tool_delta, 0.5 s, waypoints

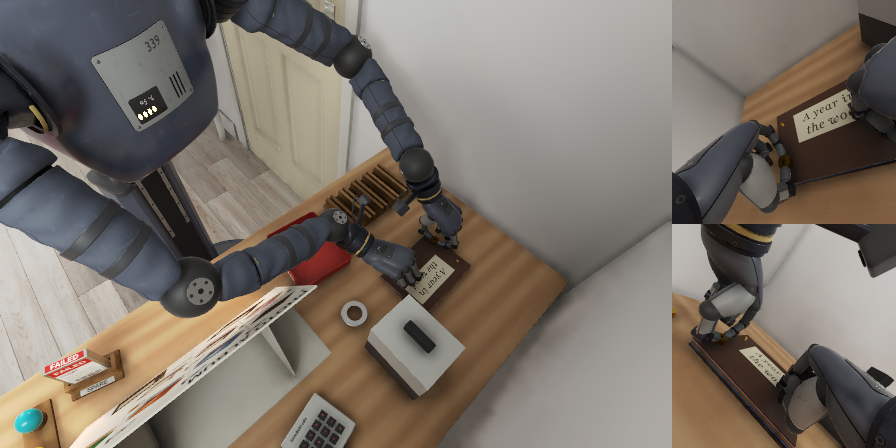R 193 722 351, 48 85 -21, 77 -52 -37, 0, tips 21 44 80, 17 51 125, 6 44 75, -10 40 66, -22 39 60. L 267 728 455, 0 100 1, -84 0 54, 7, tips 17 -31 107, 20 -63 108, 7 -45 63, -10 -41 57, -22 -42 51. Base. Camera 743, 3 82 57, 100 -3 0

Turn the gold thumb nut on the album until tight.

R495491515503499500500t500500500i500496498m500500500r500500500l500500500 L502497503500500574493t503483491i502519489m500500500r499498499l500500500 B500500500
